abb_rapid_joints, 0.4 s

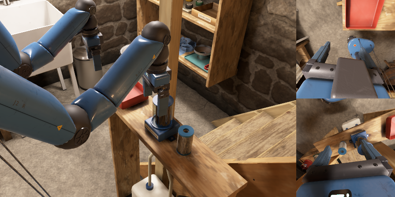R joints -26 28 87 0 -115 27, 535 4 231, 0 0 -100, 1 100 0, 94. L joints 27 11 103 1 -113 -27, 449 398 182, 2 0 -100, -1 -100 0, 94. Torso joints 845. Base. Camera 238 -594 781, 32 71 -63, 91 -42 0
T_ROB_R: MoveAbsJ [-25.9,27.6,87.2,0.0,-114.7,26.6], vmax, fine, tool0;
T_ROB_R: g_MoveTo 94.0;
T_ROB_L: MoveAbsJ [26.6,10.6,103.4,0.5,-113.1,-26.8], vmax, fine, tool0;
T_ROB_L: g_MoveTo 94.0;
Set_torso [845.0];
Set_base [0.0,0.0,0.0];

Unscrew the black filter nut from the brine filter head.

T_ROB_R: MoveAbsJ [-28.7,38.7,66.6,0.1,-105.4,39.2], vmax, fine, tool0;
T_ROB_R: g_MoveTo 54.0;
T_ROB_L: MoveAbsJ [22.2,4.0,111.5,6.7,-104.9,-26.6], vmax, fine, tool0;
T_ROB_L: g_MoveTo 66.0;
Set_base [0.0,-0.2,0.0];
